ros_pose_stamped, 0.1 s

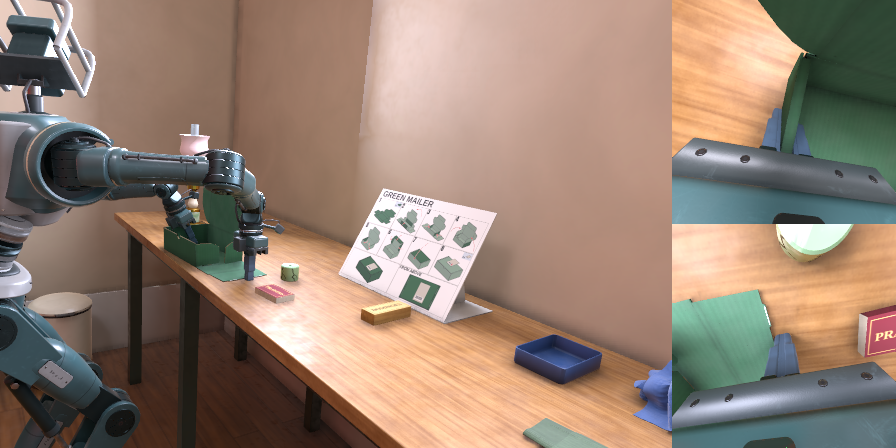R 487 -253 792, 0 -1 -100, -5 -100 1, 0. L 529 148 800, 45 -3 -89, -6 -100 0, 9. Base. Camera -310 -1382 1226, 69 70 -19, 72 -69 8
right_pose: {position: {x: 0.4872, y: -0.2528, z: 0.7921}, orientation: {x: 1.000, y: -0.026, z: 0.000, w: 0.007}}
right_gripper: {position: 0.0000}
left_pose: {position: {x: 0.5290, y: 0.1482, z: 0.8001}, orientation: {x: 0.972, y: -0.027, z: 0.233, w: 0.009}}
left_gripper: {position: 0.0091}
base: {forward: 0.0000, left: 0.0000, turn_left: 0.000}

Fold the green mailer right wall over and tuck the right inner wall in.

right_pose: {position: {x: 0.4875, y: -0.2444, z: 0.7901}, orientation: {x: 1.000, y: -0.024, z: -0.001, w: 0.001}}
left_pose: {position: {x: 0.5295, y: 0.1482, z: 0.7959}, orientation: {x: 0.970, y: -0.027, z: 0.241, w: 0.008}}
left_gripper: {position: 0.0000}
base: {forward: -0.0001, left: 0.0001, turn_left: 0.000}
